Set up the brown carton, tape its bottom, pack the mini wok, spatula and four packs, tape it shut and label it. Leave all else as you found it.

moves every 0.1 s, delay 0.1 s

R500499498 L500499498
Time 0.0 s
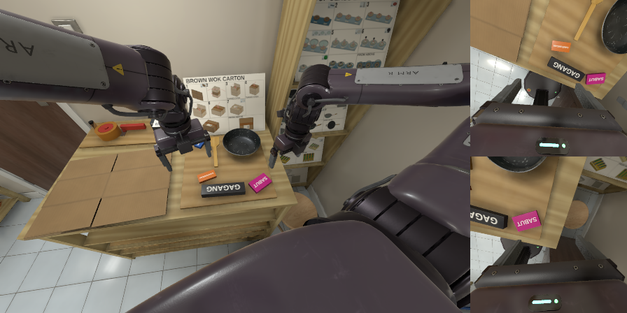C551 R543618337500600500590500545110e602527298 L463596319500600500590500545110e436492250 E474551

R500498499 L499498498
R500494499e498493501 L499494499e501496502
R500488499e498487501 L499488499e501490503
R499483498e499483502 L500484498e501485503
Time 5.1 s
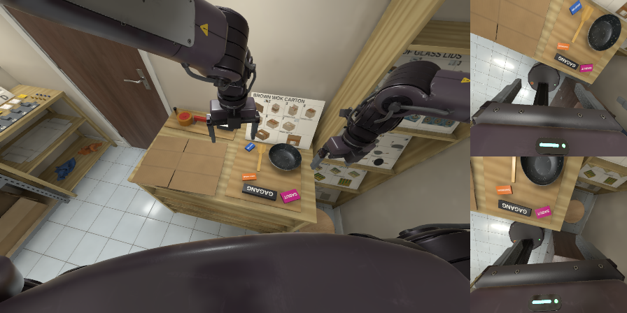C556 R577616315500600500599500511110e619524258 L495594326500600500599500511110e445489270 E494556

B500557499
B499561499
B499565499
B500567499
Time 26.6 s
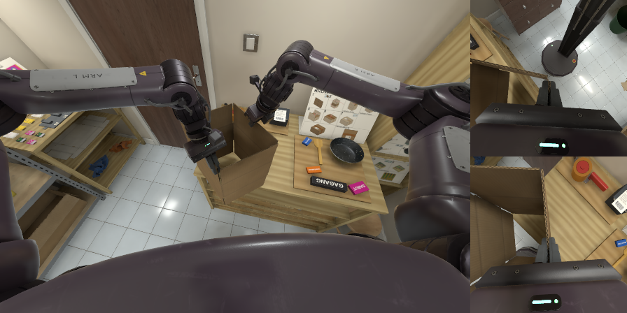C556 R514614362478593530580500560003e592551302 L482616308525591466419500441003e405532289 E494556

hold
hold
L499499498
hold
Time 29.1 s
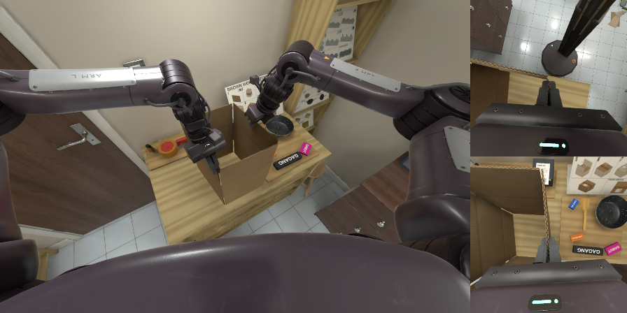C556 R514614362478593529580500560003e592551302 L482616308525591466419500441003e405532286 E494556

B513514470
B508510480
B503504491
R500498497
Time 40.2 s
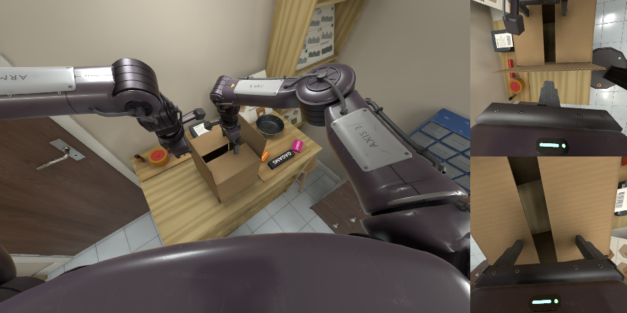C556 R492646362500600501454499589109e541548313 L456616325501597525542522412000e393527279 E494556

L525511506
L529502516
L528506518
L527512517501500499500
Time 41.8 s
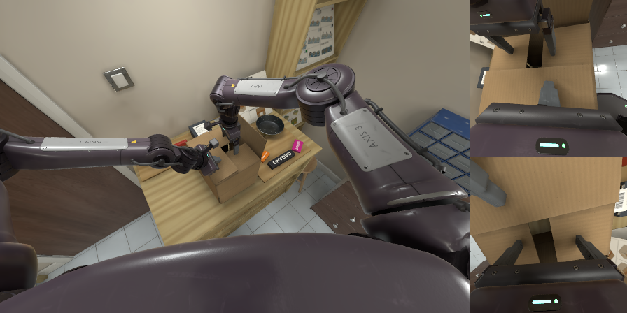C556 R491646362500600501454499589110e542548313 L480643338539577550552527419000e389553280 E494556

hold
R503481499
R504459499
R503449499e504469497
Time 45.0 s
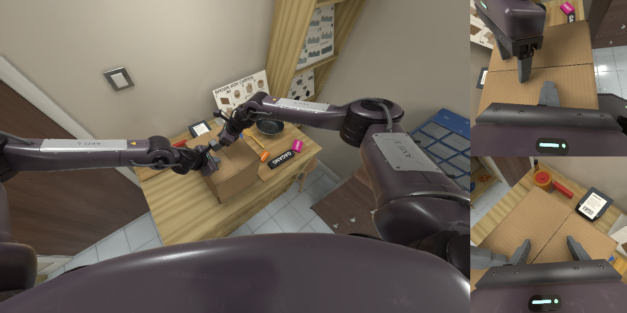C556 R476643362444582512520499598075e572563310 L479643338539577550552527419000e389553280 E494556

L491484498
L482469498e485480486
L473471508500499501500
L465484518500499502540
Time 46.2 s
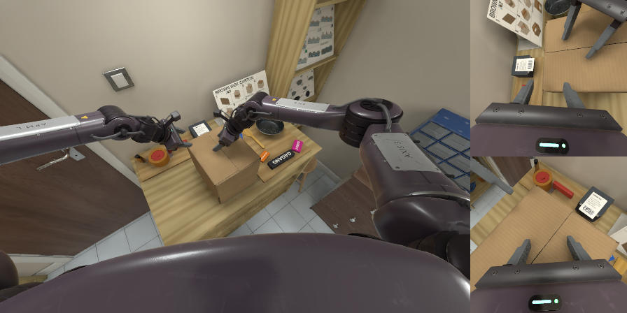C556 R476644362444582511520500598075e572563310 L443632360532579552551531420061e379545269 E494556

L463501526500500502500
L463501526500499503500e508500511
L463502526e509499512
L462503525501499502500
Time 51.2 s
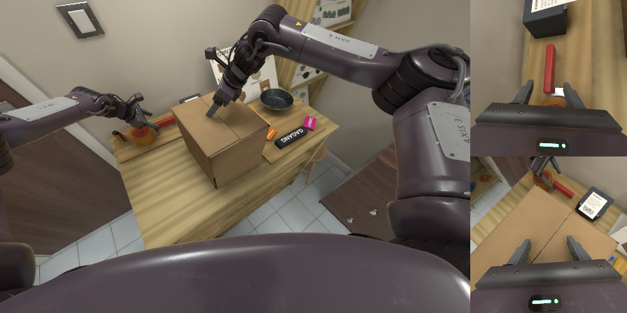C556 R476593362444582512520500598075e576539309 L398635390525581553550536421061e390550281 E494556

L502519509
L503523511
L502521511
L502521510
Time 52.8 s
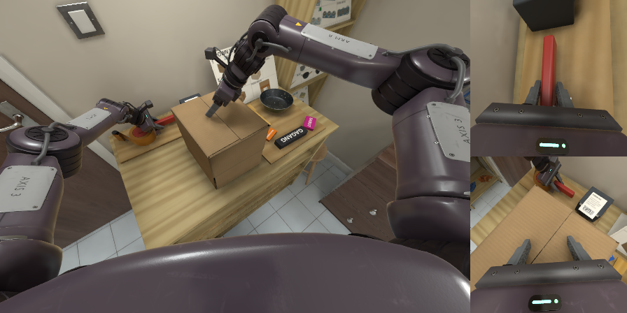C556 R476593362444582512520500598075e576539310 L399650398526581553550535421032e404565291 E494556

L501485499
L500476499
L500473498
L501478499
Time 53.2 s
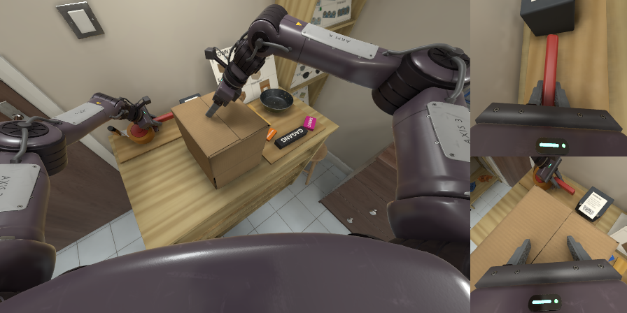C556 R476593361444582511520500598075e576539309 L399642397525581553550536422022e399558288 E494556

L501487498500500500500
L501495498
hold
L501498498499500501500
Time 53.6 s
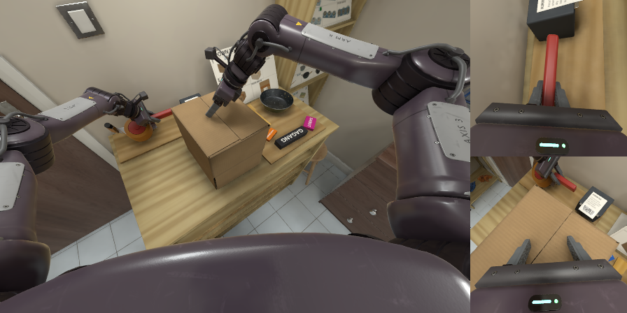C556 R476593361444582512520500598075e576539309 L399639397526580554551536422022e398556287 E494556

hold
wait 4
L502498498
hold
hold
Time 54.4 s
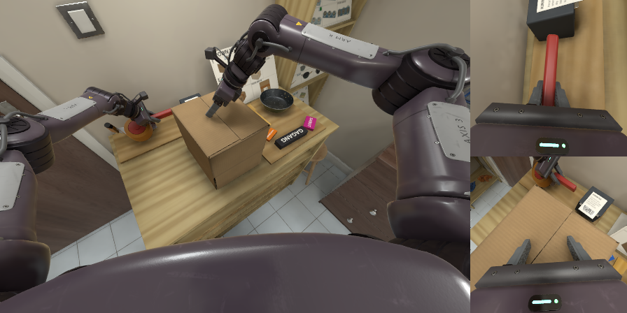C556 R476593361444582512520500598075e576539309 L399639397526580554551536422022e398556287 E494556

hold
L511483487503502495500
L522466476507504489500
L524457472509506487500
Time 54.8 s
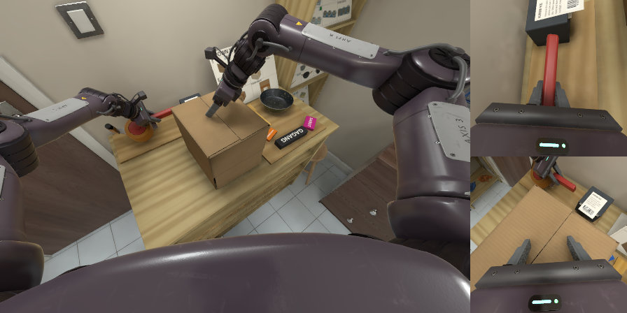C556 R476593361444582511520500598075e576539309 L402635393531577556552536422022e393554284 E494556

L526457472508507486500
L527458474508506486500
L527458474509506487500
L526458473509507486500
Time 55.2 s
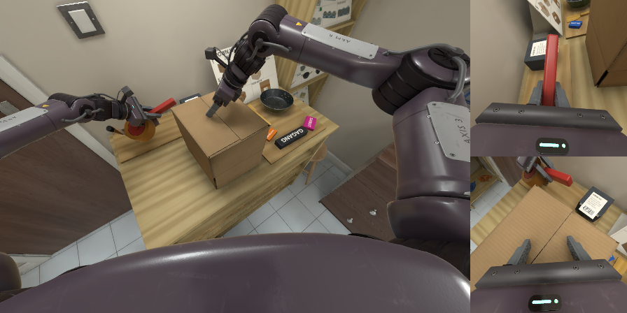C556 R476593361444582511520500598075e576539309 L414617382551560562553536423022e378551267 E494556

L526458473509507486500
L526459473509506486500
L525458473509506486500
L524458473509506486500
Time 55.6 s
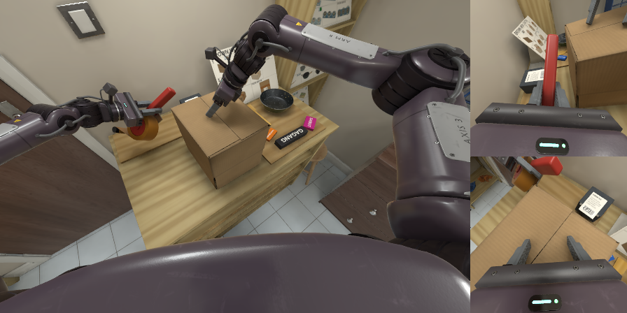C556 R476593362444582512520500598075e576539310 L425599371567538564554535423022e371552252 E494556

L525458472509506486500
L525459472509506486500
L524458472509506487500
L524458472509506487500
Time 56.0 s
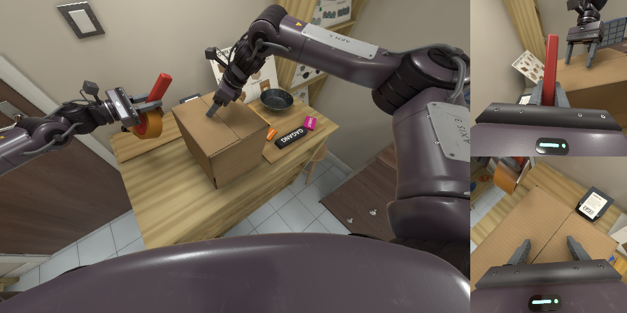C556 R476593362444582512520500598075e576539310 L435581359578512561555534423022e368553241 E494556

L524459472509506486500
L523460472509506486500
L522459472510505486500
L523459471509505486500
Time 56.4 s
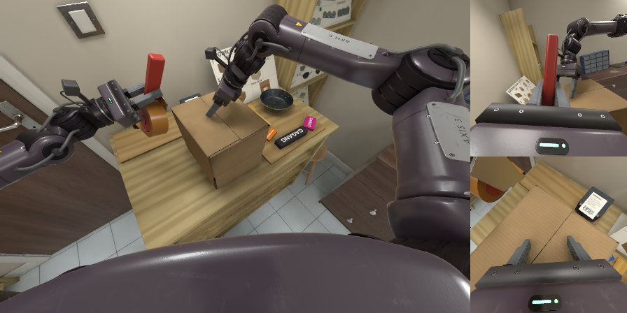C556 R476593362444582512520500598075e576539310 L446560345583483553556533424022e367554233 E494556

L523459471509506486500
L524460471509506487500
L526463472509505488500e501499510
L531469472507504489500e501500512
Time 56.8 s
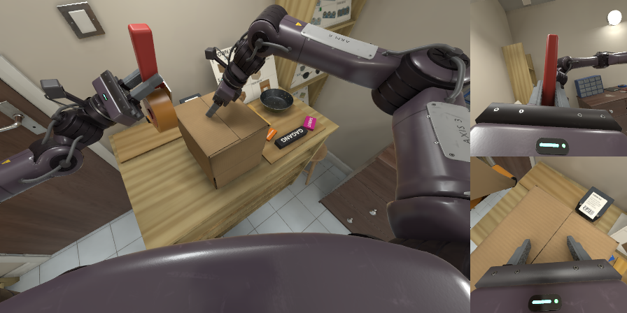C556 R476593362444582512520500598075e576539310 L455545334581463544556531423022e367554233 E494556

L537477473505503492500
L541488475502502496500
L544495477500501498500
L546499478
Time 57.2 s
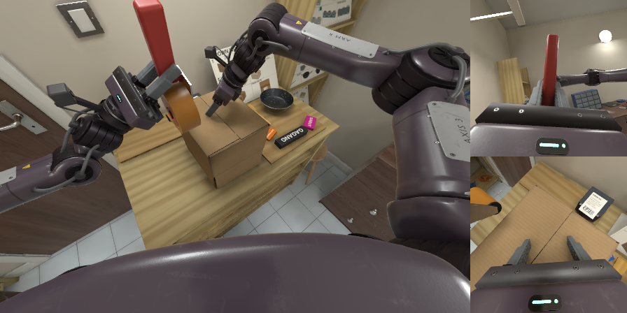C556 R476593362444582512520500598075e576539310 L471536322579452539556530423022e367554238 E494556

L546500479499500499500
L546500479
L546500479e516511539
L546500478499500500500e520512542
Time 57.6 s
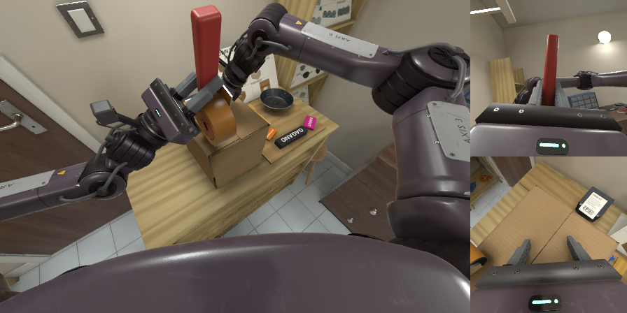C556 R476593362444582512520500598075e575539310 L492536313578451539557529423022e370558250 E494556

L546500478e527514545
L546500478499500499500e533519547
L545501478e539523544
L544506478501501501500e542525537
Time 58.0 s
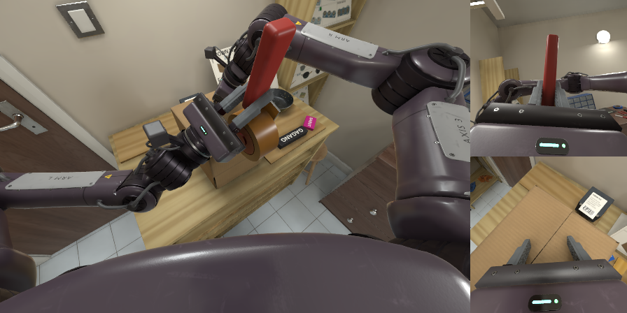C556 R476593362444582512520500598075e575539310 L512537304577451540557527423022e382565270 E494556

L541514478504501503500e540524528
L532527480508500506500e529520516
L522538483511500509500e515513505
L515545485514500510500e505509500
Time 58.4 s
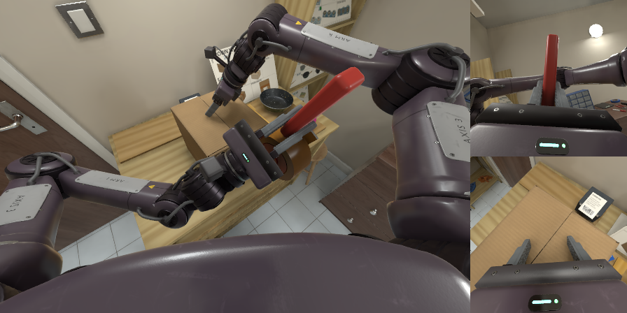C556 R476593362444582512520500598075e575539310 L528546295581453536555538425022e398576283 E494556

L511547487515501511500e503506497
L510548488515501511500e501504498
L509548488515500511500e503503500
L509548487515500511500e506504502
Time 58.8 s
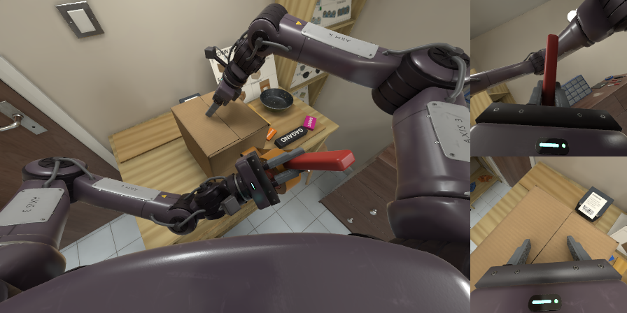C556 R476593362444582512520500598075e575539310 L534571289589461524545565439022e401580282 E494556

L509544488514500511500e507503503
L506527493509500507500
hold
hold
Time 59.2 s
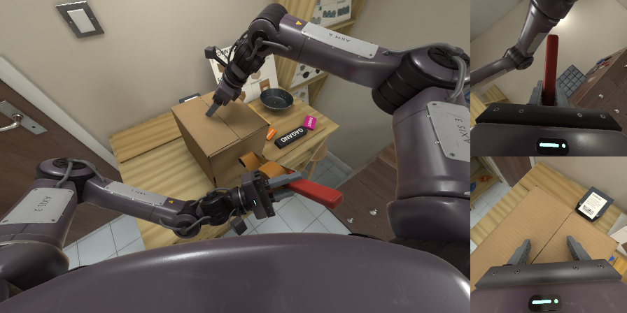C556 R476593362444582512520500598075e575539310 L536584286592467519538576448022e402582283 E494556

hold
hold
L500499499501500500500
L498499503
L494498511
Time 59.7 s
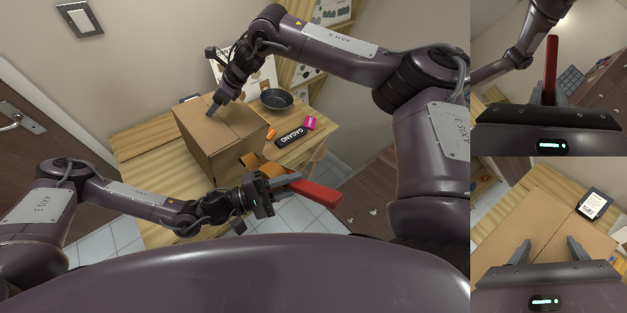C556 R476593362444582512520500598075e575539310 L536584286593467519538577448022e402582283 E494556

L492497514501499500500
L493495510
L495490506
L496484506500499499500
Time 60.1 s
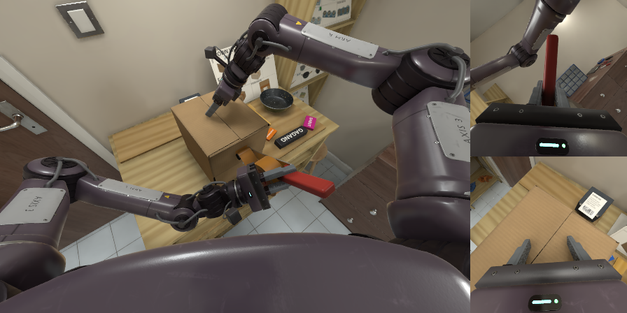C556 R476593362444582512520500598075e575539310 L534582290592467520539576447022e400579282 E494556

L496480506499499498500
L496478505499499499500
L496478505499499499500e495488502
L496479504498500498500e496489502
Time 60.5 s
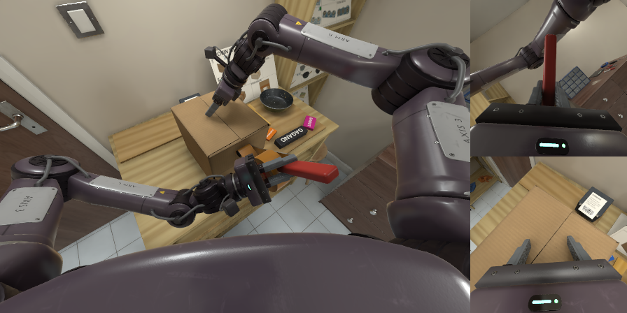C556 R476593362444582512520500598075e575539310 L532573292591464522542571443023e397576282 E494556

L495479505498500498500e496489501
L495479504499499498500
L496479505499499498500
L496478505498500498500
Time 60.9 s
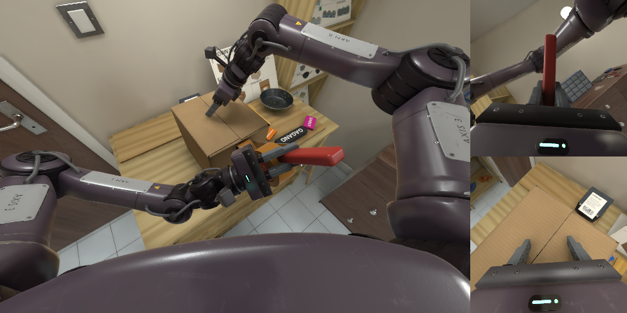C556 R476593362444582512520500598075e575539310 L531565294589462524544566440023e396574283 E494556

L494475507496500497500
L491469511493499495500
L487470517490499492500e493491498
L483477522488500491500e492493495
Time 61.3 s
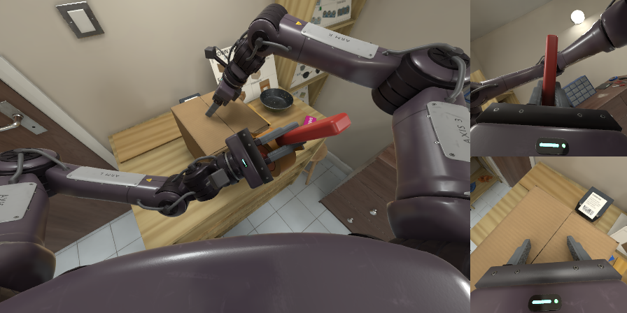C556 R476593362444582512520500598075e575539310 L527553298586458528549557434022e394571282 E494556

L484488521490500492500e492498494
L490498512494500495500
L492501510495500496500
L488498517494500496500
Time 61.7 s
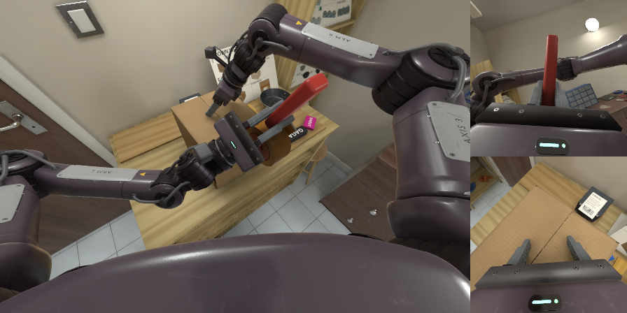C556 R476593362444582512520500598075e575539310 L522549306582454533554543427022e391569280 E494556

L484496522492500495500
L483495523491500494500
L483495524492500494500
L483496524492500494500e494497495
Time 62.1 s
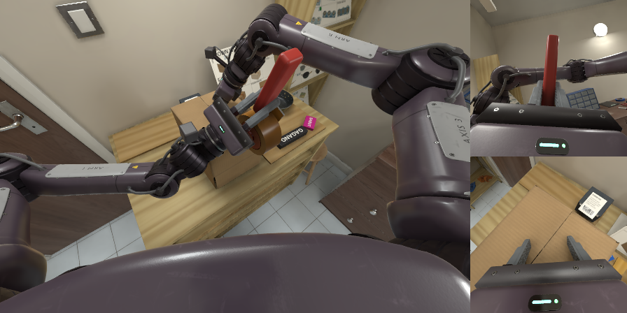C556 R476593362444582512520500598075e575539310 L515546315579451537556532424022e388568277 E494556

L483496524491500494500e495496496
L483497523491499494500e494498495
L483497523492499495500e495498495
L483498524492500495500
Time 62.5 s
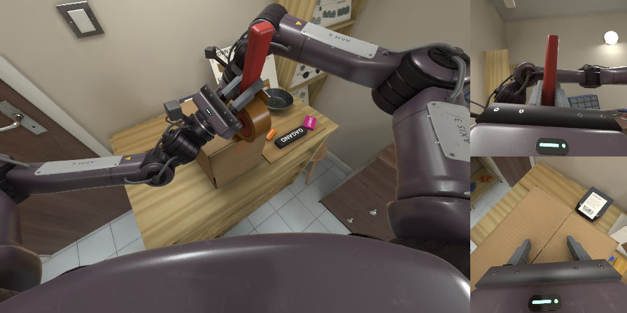C556 R476593362444582512520500598075e575539310 L507543325575450543558520421022e385566274 E494556

L487499519494500496500
L494501509
hold
hold
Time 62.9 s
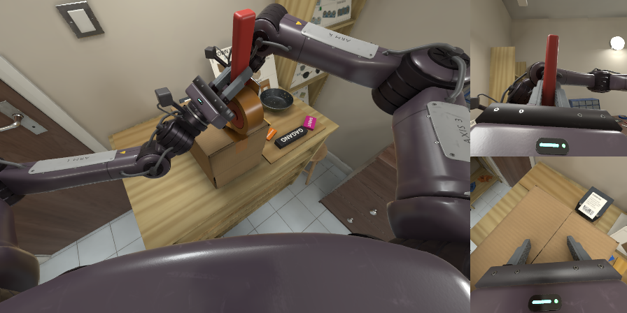C556 R476593362444582512520500598075e575539310 L503542332573449545559513420022e384565273 E494556

R501494499
R504483499500499498500
R513483502500494500500
R525493504500489501500
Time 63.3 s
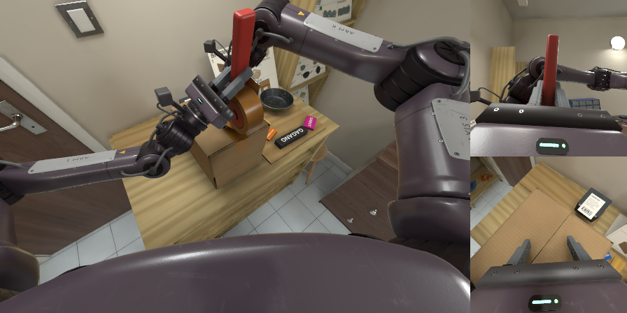C556 R477588362445583510518499598075e575537309 L503542331573449546559513420022e384565272 E494556

R531499505500487502500
R532500506500487502500 L500502501498500499500
R530500506500487501500 L492500511495500497500
R527502505500488501500 L483499522492500494500
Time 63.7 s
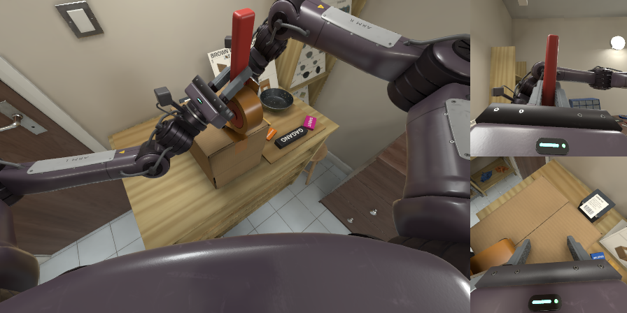C556 R490588365442581499498500600075e579536307 L502542332573449546559512420022e383565272 E494556

R516512502500492501500 L479499526492500494500
R505520500 L480500527492500494500e497498498
R500516499 L480501527491500494500e499499499
L480501527491500495500e499501498
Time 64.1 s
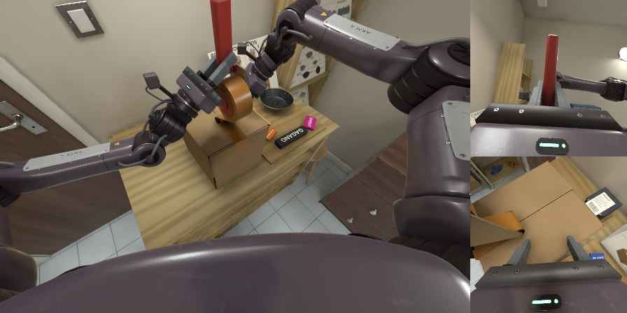C556 R496593366441580493488500599075e580537307 L494540344569449552559497419022e382565271 E494556

L479502528492500495500
L479503529492499494500e501499502
L480503529492499494500
L481504528492500495500
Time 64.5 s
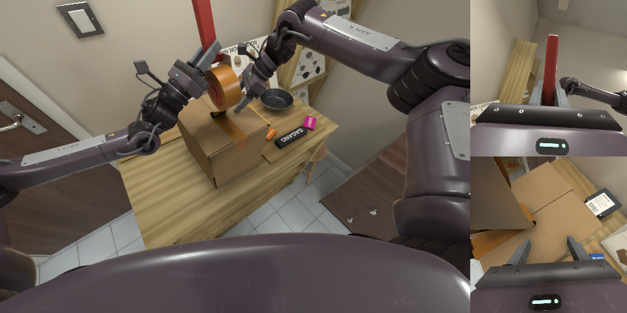C556 R496593367440580493488500599075e580537308 L485540357564449558558482420022e382564271 E494556

L480505528492500495500
L480506528492500495500
L480507528492500495500
L480507528492500496500
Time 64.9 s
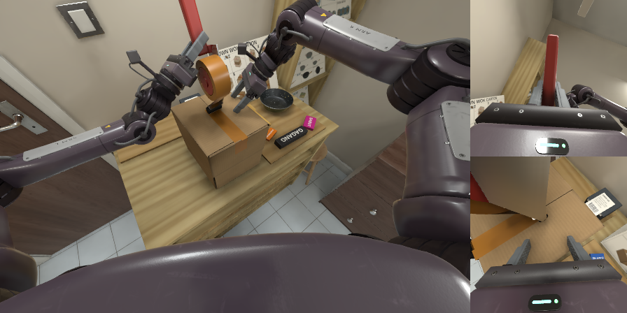C556 R496593367440580493488500599075e580537308 L476541369560451563555468423022e382565271 E494556

L481508527493500496500e504500505
L481509527493500496500e505501506
L481509527493500496500e505502506
L480510528493499496500e506502507
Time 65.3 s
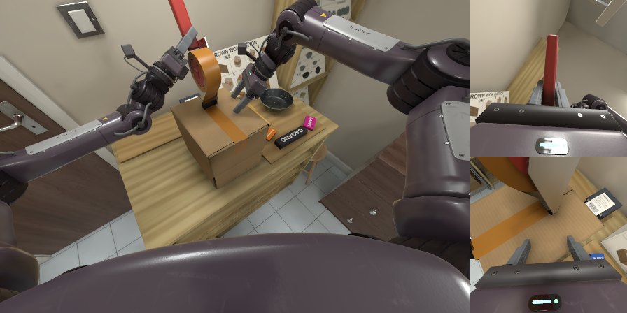C556 R496593367440580493488500599075e580537308 L467542381556454569551454428022e383565273 E494556

L480511528493499496500
L481511527494500496500
L482512526494500496500
L481513526494500497500
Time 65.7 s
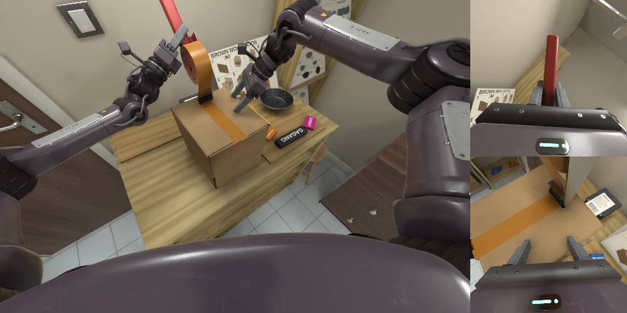C556 R496593366440580493488500599075e580537308 L458545393552458574547441434022e386566275 E494556

L481513526493500497500
L481514526493500496500e511502511
L482514526494500496500e513502512
L482513525494499497500e514503513
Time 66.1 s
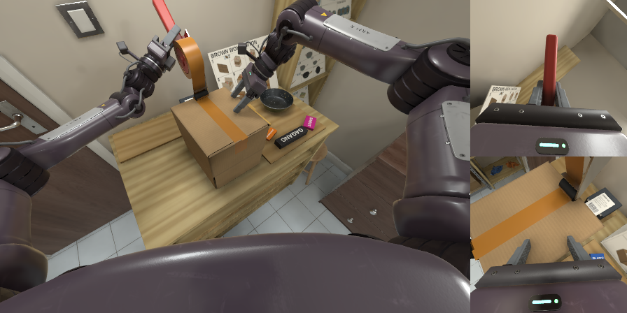C556 R496593366440580493488500599075e580537308 L449550405549463579540429442023e389567278 E494556

L485511522493500496500e512502510
L487509518493500496500
L489508516494500496500
L490506514494500495500
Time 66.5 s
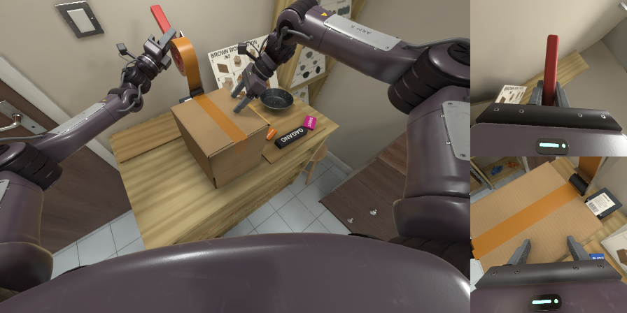C556 R496593366441580493488500599075e581537307 L442555414546469583536421450022e393567281 E494556

L493510509494500495500
L497512505494499495500
L501510499495500496500
L503507494497500497500
